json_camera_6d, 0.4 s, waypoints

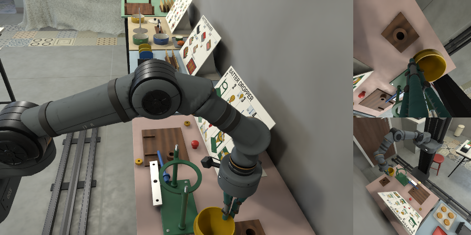R 146 275 767, -5 80 60, 18 60 -78, 6. Base. Camera 1541, 5 -80 -60
{"arm": {"position": [0.146, 0.275, 0.767], "rotation": [0.983, -0.068, 0.172, 0.178, 0.600, -0.780], "gripper": 0.006}, "base": [0.000, 0.000, 0.000]}

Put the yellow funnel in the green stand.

{"arm": {"position": [0.138, 0.141, 0.691], "rotation": [0.983, -0.069, 0.172, 0.179, 0.600, -0.779], "gripper": 0.000}, "base": [0.000, 0.000, 0.000]}
